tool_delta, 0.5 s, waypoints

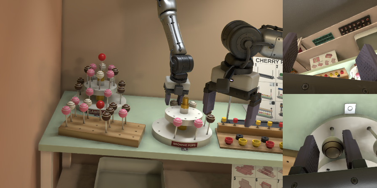R 182 620 1640, -8 98 16, 99 6 14, 40. L 230 358 898, 0 100 0, -80 0 60, 94. Base. Camera 724, 3 34 94, 100 -8 0

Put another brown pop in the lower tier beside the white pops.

R475434453499500498500 L500500500
